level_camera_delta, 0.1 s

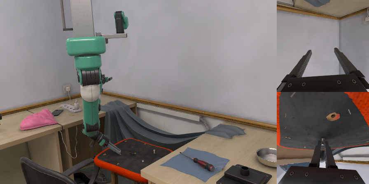R -168 740 1526, 75 66 5, 0 -7 100, 11. L -289 349 2100, 10 7 99, -99 0 10, 80. Base. Camera 1399, -1 22 97, 100 5 0

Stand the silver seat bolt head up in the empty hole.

R500500500500500500511 L500500500 B500500500
